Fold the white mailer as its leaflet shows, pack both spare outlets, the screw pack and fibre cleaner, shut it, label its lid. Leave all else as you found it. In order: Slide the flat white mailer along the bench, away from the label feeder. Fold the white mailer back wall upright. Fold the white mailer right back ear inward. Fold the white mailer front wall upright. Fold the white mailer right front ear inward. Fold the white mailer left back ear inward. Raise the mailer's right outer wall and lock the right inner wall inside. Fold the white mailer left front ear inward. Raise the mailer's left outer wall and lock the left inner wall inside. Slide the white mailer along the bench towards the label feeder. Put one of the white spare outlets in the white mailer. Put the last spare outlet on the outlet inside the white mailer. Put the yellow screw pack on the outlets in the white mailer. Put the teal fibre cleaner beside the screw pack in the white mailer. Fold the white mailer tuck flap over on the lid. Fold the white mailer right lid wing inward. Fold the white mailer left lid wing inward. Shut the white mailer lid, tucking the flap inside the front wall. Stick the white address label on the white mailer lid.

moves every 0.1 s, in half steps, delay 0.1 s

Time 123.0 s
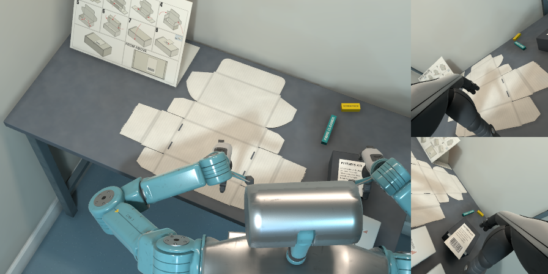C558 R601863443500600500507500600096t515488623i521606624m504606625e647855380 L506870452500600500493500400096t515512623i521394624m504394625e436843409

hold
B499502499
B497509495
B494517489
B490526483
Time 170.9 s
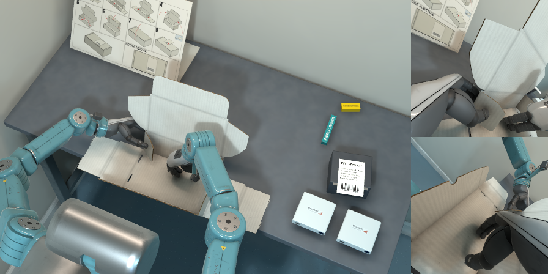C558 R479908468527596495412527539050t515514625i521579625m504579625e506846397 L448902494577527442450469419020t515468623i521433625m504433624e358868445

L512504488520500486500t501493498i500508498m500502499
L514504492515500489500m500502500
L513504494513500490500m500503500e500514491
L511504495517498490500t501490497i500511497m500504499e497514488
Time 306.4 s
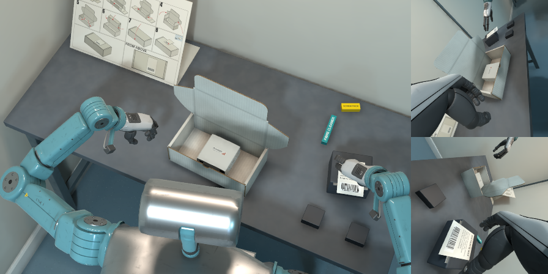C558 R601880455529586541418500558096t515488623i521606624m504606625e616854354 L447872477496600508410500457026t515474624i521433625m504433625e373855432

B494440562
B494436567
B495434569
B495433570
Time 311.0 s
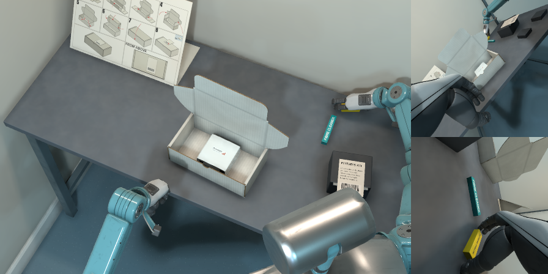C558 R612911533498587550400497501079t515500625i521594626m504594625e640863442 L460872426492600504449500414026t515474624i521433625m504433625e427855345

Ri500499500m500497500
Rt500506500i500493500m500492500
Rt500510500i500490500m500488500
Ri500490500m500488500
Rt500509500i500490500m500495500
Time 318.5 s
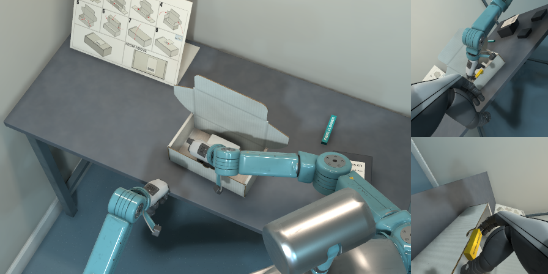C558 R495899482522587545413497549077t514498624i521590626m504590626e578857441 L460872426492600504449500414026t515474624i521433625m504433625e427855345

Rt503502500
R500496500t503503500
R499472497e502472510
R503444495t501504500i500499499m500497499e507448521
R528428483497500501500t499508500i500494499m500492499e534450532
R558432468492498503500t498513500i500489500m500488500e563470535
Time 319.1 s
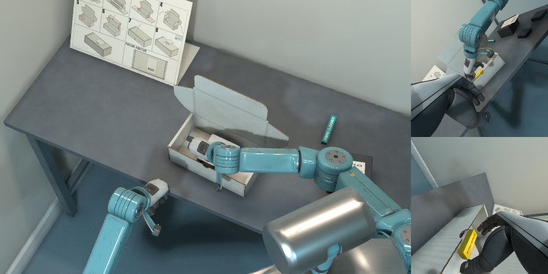C558 R495895482522587545413497549074t517501624i521590626m504590626e578852443 L460872426492600504449500414026t515474624i521433625m504433625e427855345

R582450455486498506500t499513500i500487500m500488500
R594472448480498508500t499512500i500489500m500494500
R599492446478498509500t500503500i500495500m500495500
R601498447477498511500t500503500i500497500
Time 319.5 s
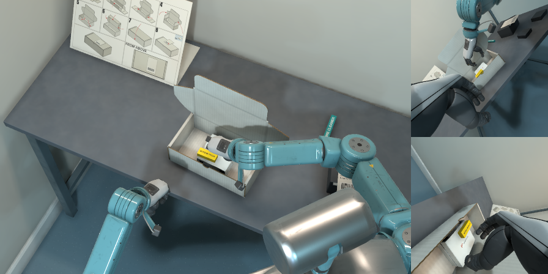C558 R508883474518590539413497548049t515514624i521578625m504577625e595849450 L460872426492600504449500414026t515474624i521433625m504433625e427855345

R601500447477496511500t500503500
R602502449475496510500t500499500i500499500m499500500e614512495
R603504452476498508500t500505500i500496500m500498500
R606504456476498508500t500502500i500499500m500499500
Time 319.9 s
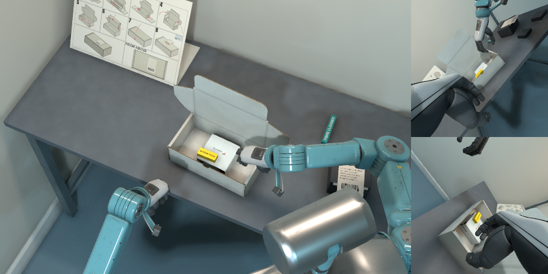C558 R531883461509597522411497546040t515518624i521574625m504574625e618853451 L460872426492600504449500414026t515474624i521433625m504433625e427855345

R606502460480498508500t500504500i500498500
R610504471487498505500t499500500i500502500
R608504497493498501500
R603504525496498500500t500499500
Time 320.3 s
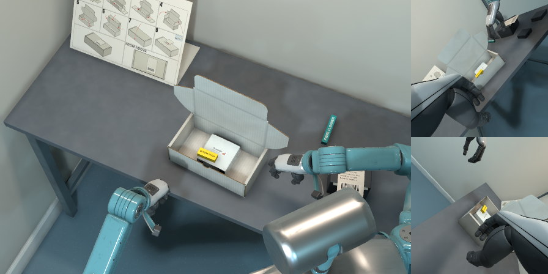C558 R553883452503599510411498545036t515521624i521572625m504573625e644854444 L460872426492600504449500414026t515474624i521433625m504433625e427855345

R588502558498498499500
R572502581499498497500
R558502597501498498500
R551502602503498499500
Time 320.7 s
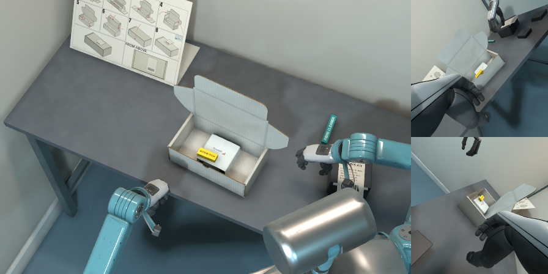C558 R572884462503600508410499544038t515520624i521573625m504573625e662848433 L460872426492600504449500414026t515474624i521433625m504433625e427855345

R548504603504498497500
R544506601504498497500
R542508602504496497500
R539514603e477502520
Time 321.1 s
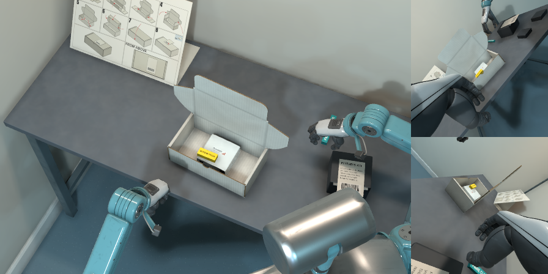C558 R583885484504599509409500542038t515520624i521573625m504573625e663847433 L460872426492600504449500414026t515474624i521433625m504433625e427855345

R536532600504498497500
R532550591504498497500
R522576569504498497500
R513590546505498498500
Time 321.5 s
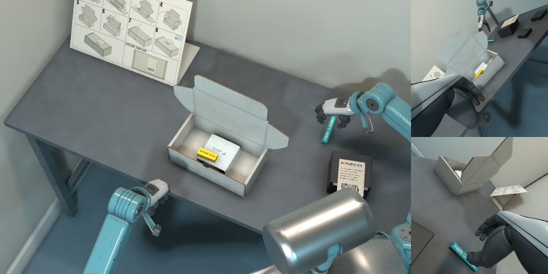C558 R590891505505599511408500540038t515520624i521573625m504573625e656849438 L460872426492600504449500414026t515474624i521433625m504433625e427855345

R507564523
R504524506
hold
hold
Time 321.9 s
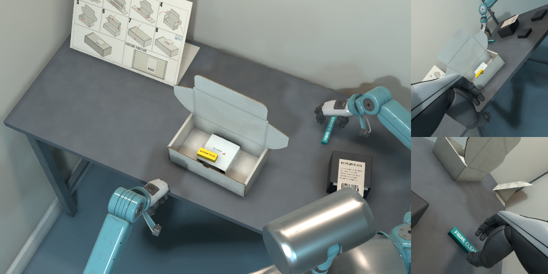C558 R592903511505599513408500539038t515520624i521573625m504573625e652854439 L460872426492600504449500414026t515474624i521433625m504433625e427855345

R499518502
R499534502
R499538502
R500530500
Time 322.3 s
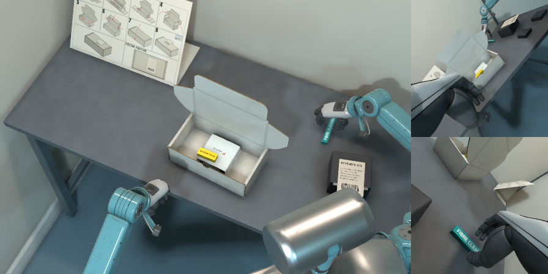C558 R592907512506599513408500539038t515520624i521573625m504573625e652856439 L460872426492600504449500414026t515474624i521433625m504433625e427855345

R500516500
hold
hold
Rt500503500i500498500m500497500
Rt500505500i500496500m500495500
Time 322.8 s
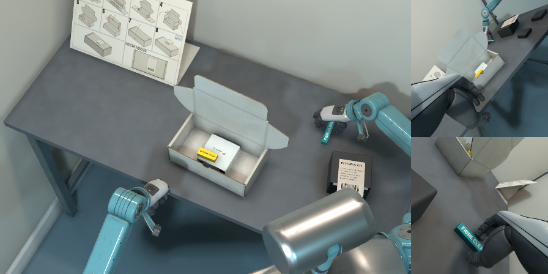C558 R592911512505599513408500539038t515520624i521573625m504573625e651857439 L460872426492600504449500414026t515474624i521433625m504433625e427855345

hold
Rt500504500i500495500m500495500
Rt500504500i500495500m500495500
Rt500504500i500495500m500495500
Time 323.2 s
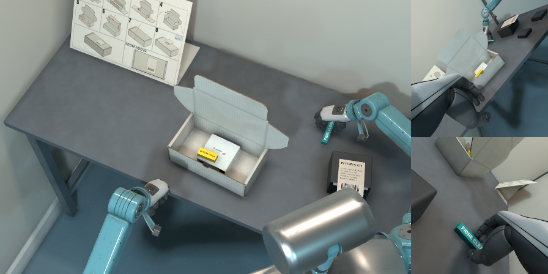C558 R592911512505599513408500539028t515525624i521569625m504567625e651857439 L460872426492600504449500414026t515474624i521433625m504433625e427855345

Rt500504500i500495500m500495500
Rt500504500i500495500m500495500
Rt500504500i500495500m500495500
Rt500504500i500495500m500495500
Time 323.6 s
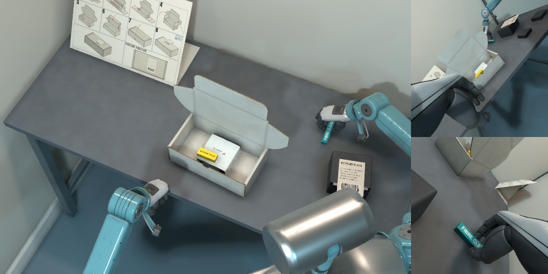C558 R592910512505599513408500539018t515530624i521564626m504561625e651857439 L460872426492600504449500414026t515474624i521433625m504433625e427855345

Rt500499500i500494500m500500499
Ri500494500
Rt500504499i500498499m500498499
Rt500511497i500496498m500496499
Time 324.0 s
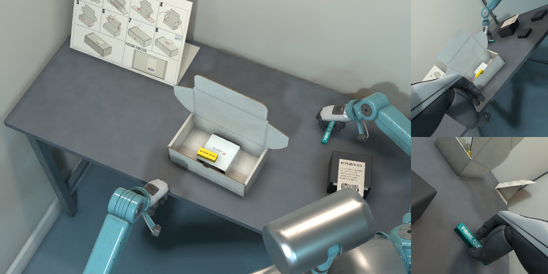C558 R592910512505599513408500539016t515528625i521559626m504560625e651857439 L460872426492600504449500414026t515474624i521433625m504433625e427855345

Rt501516496i500494497m500494499
Rt501516495i499492497
Rt501515496
Rt501514496
hold
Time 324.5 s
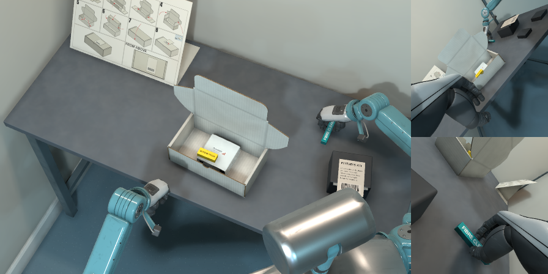C558 R592911512506599513408500539013t515531624i521559625m504559625e651857439 L460872426492600504449500414026t515474624i521433625m504433625e427855345

hold
R500476500
R498446499
R494416490
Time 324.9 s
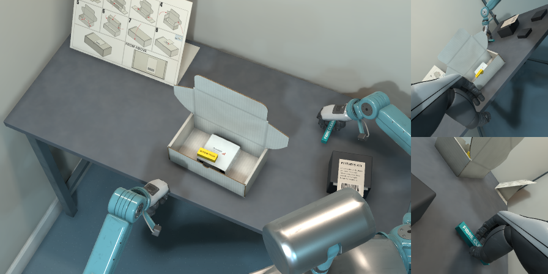C558 R592907512506599513408500539013t515531624i520560625m504559626e651857439 L460872426492600504449500414026t515474624i521433625m504433625e427855345

R490406475500502500500m500494497e523458498
R481416447
R471438422497502501500
R466460406497504501500
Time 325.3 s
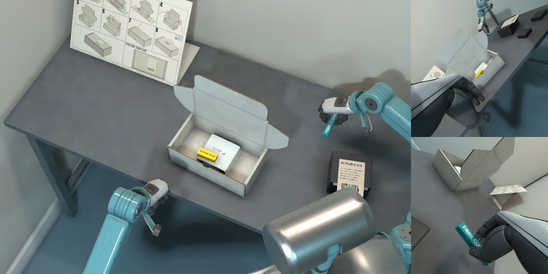C558 R589890503506599513408500540013t516531624i520560625m503559625e656849438 L460872426492600504449500414026t515474624i521433625m504433625e427855345

R462474399
R461486397500502500500
R461492397500502500500
R459496396
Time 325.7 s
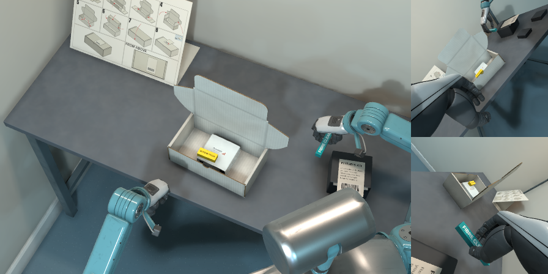C558 R581885482506599513409500542013t516531624i520560625m503558625e663846433 L460872426492600504449500414026t515474624i521433625m504433625e427855345

R457498397497502501500
R448500401497502501500
R436500411497502501500
R419498428500504500500
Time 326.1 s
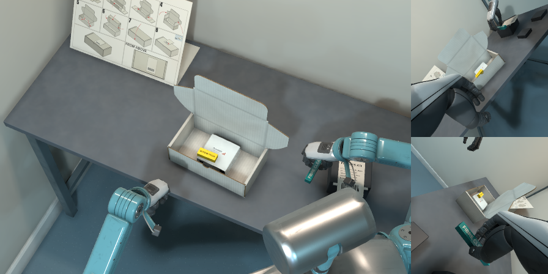C558 R571884461506599513410500544013t516531624i520560625m503558625e662848433 L460872426492600504449500414026t515474624i521433625m504433625e427855345

R407498448e403526558
R398496482498502499500
R395494511497502501500
R399494538499502502500
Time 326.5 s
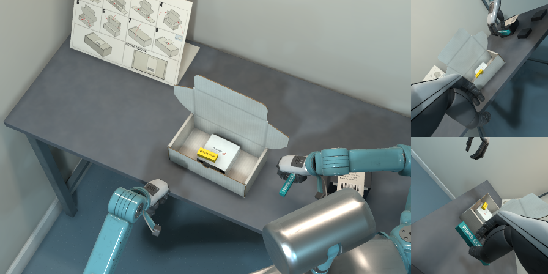C558 R551883453507599512411501546013t516531624i520560625m503558625e643853444 L460872426492600504449500414026t515474624i521433625m504433625e427855345

R407496555
R411496566500502500500
R412496571
R413498574502502501500
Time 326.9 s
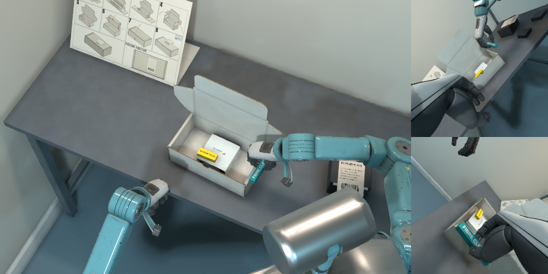C558 R531883464507599511412501547013t516531624i520560625m503558625e622854450 L460872426492600504449500414026t515474624i521433625m504433625e427855345

R416504573502504501500t500514496i500493498m501494497
R420516568
R430532562501502503500e430494493
R458556540
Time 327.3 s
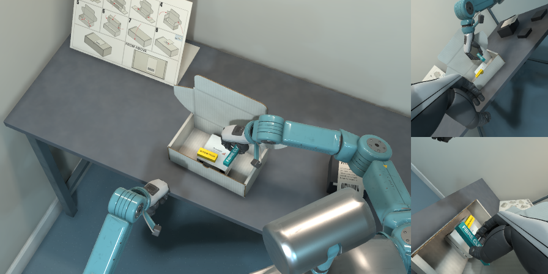C558 R513885479508599511413502549013t516531624i521560625m504559625e603852451 L460872426492600504449500414026t515474624i521433625m504433625e427855345

R487574518
R502566505
R502542501502500501500t500510497i500494498m500495498
R502520501t500503499i500498499m500498499
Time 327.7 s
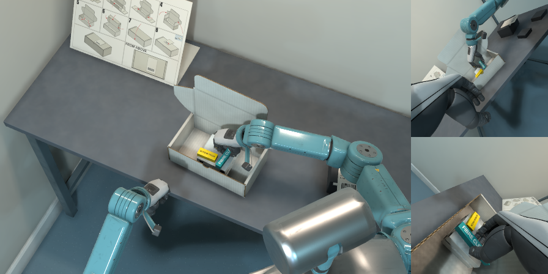C558 R510897482507599511413501549013t516531624i521560625m504559625e598856449 L460872426492600504449500414026t515474624i521433625m504433625e427855345

Rt500499500i500501500m500501500
R502504501t500499500i500502500m500502500
Rt500499500i500503500m500502500
Rt500498500i500504500m500503500
Rt500495500i500508501m500507500
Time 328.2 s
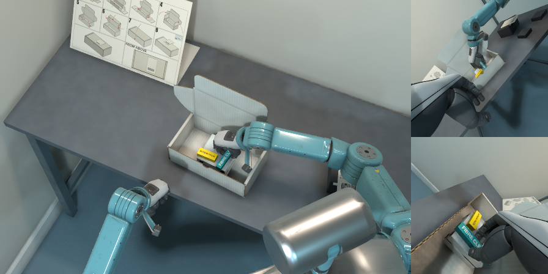C558 R510899482507599512413500549017t515529625i521560625m504560625e598857448 L460872426492600504449500414026t515474624i521433625m504433625e427855345

Rt500494500i500511501m500508500
Rt500497500i500511501
Ri500510501
hold
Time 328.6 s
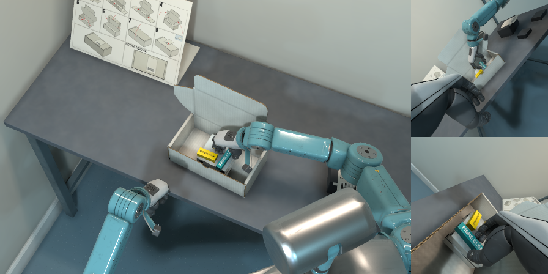C558 R510899482507599512413500549030t515524625i521569625m504568625e598857448 L460872426492600504449500414026t515474624i521433625m504433625e427855345

Ri501506501
hold
Ri501503500
hold
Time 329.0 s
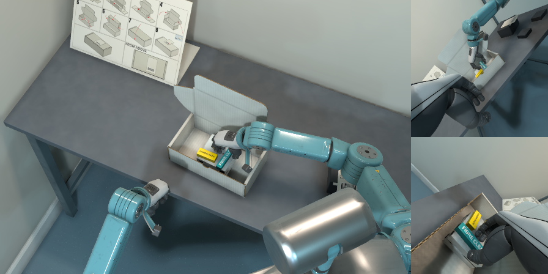C558 R510898482507599512413500549032t515524625i521572625m504569625e598857448 L460872426492600504449500414026t515474624i521433625m504433625e427855345

Ri500501500
R500500500
R500482500i500500501
R499462497i500499501
R497448496i500497500
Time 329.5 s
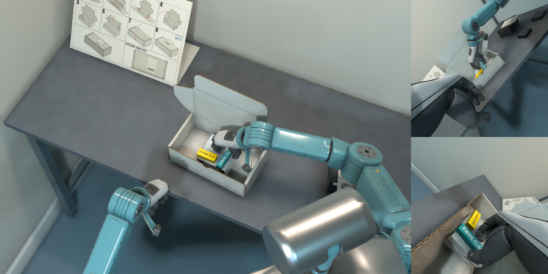C558 R510897482507599512413500549032t515524625i521573626m504569625e598857449 L460872426492600504449500414026t515474624i521433625m504433625e427855345

R502450492500498500500t500503500i500496500m500498501
R525464476497486496500i500496499m501500500
R548478461496472494500t500509498i500493498m500498499
R561486452495464491500t500502499i500497499m500499499e562492510
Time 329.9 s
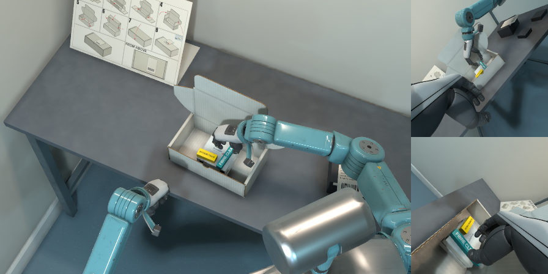C558 R510888481507599512412500548029t515525625i521570626m504568625e600853450 L460872426492600504449500414026t515474624i521433625m504433625e427855345

R563488448494462490500t500506498i500495499m500497499
R563486448494462490500t500498501i500502501m500501501
R562486450494462490500t500503500i500499500m500500501
R562488450494462490500t501508498i500496499m500498499
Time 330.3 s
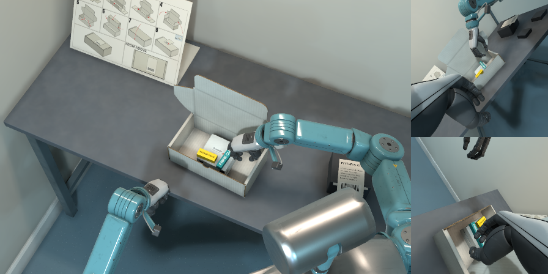C558 R523885470510599511403507524019t515531623i521564624m504566624e612852452 L460872426492600504449500414026t515474624i521433625m504433625e427855345

R562488450492462489500t500497500i500501500m500499500
R563488448492462489500t499494501
R558488453494466490500i500504501
R537492469496478494500
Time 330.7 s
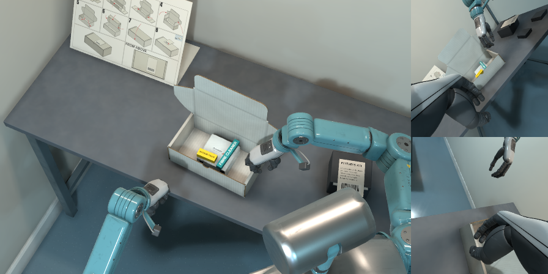C558 R538882458514598510401515493020t515530623i521565625m504566625e622850451 L460872426492600504449500414026t515474624i521433625m504433625e427855345

hold
hold
R500500500498500499500
hold
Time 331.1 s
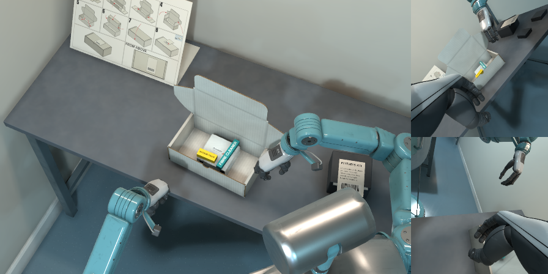C558 R542881455516598510403517483024t515527624i521566625m504566625e625850451 L460872426492600504449500414026t515474624i521433625m504433625e427855345

hold
B501504496
B501512489
B502520482
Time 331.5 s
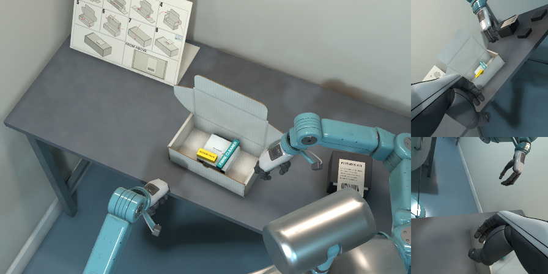C558 R543880454516598510403517483024t515527624i521566625m504566625e625850451 L460872426492600504449500414026t515474624i521433625m504433625e426855345

B504527475
B505535468
B506542461
B507547456
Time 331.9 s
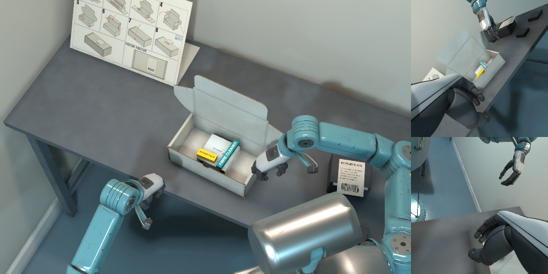C558 R540880453516598508402517491024t515527624i521566625m504566625e622850443 L456872432492600505443499418026t515474624i521433625m504433625e416855353

B508552451
R499502502 B509557446
B511562442
B511565439
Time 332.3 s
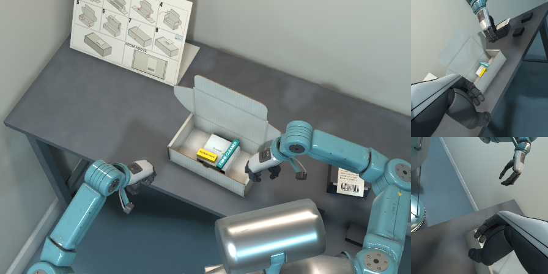C558 R535881452518598506402517505024t515527624i521566625m504566625e615850430 L448872443493600506431499427026t515474624i521433625m504433625e397855371

B511567437
B512568436
B512569435
B512568436
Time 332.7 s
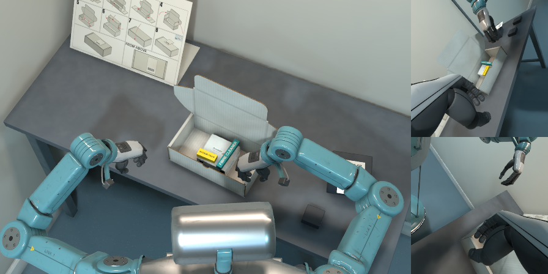C558 R527881451518598503405517524024t515527624i521566625m504566625e602850414 L441872459494600507419500442026t515474624i521433625m504433625e377855398

B512567437
B511565439
B510561442
B509557446
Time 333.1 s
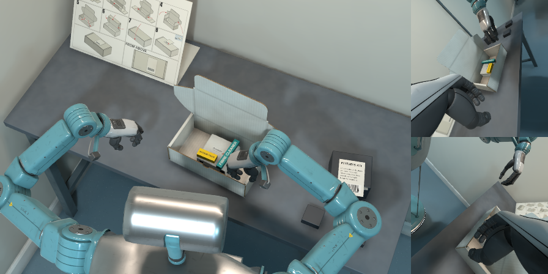C558 R520881452519598499411517542024t515527624i521566625m504566625e586850401 L437872477496600508409499459026t515474624i521433625m504433625e363855429

B509553450
B508547456
R500500500 B506541462
B504534468
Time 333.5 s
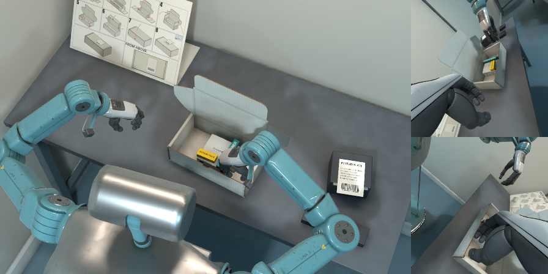C558 R515881454518598496419517556024t515527624i521566625m504566625e572850393 L436872491497600508404500474026t515474624i521433625m504433625e356855456

B503527474
B503520481
B502512489
hold
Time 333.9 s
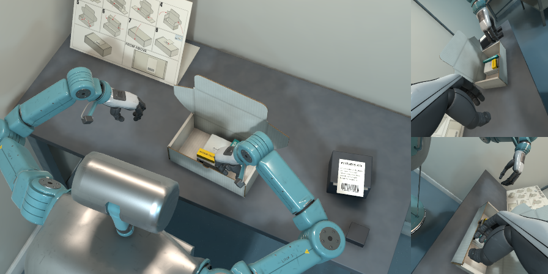C558 R512881455518598494424517562024t515527624i521566625m504566625e564850390 L437872498498600509402500482026t515474624i521433625m504433625e354855470

hold
hold
hold
hold
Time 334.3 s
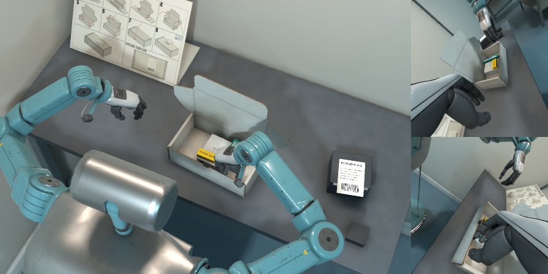C558 R512881455518598494424517563024t515527624i521566625m504566625e563850390 L437872499498600509402500482026t515474624i521433625m504433625e354855471

hold
R506502504 L500492500500498500500t500501500i500498500m500498500
R528510525 L501456502492490497500t500505500i500495500m500495500
R553518547 L503414503487480495500i500495500
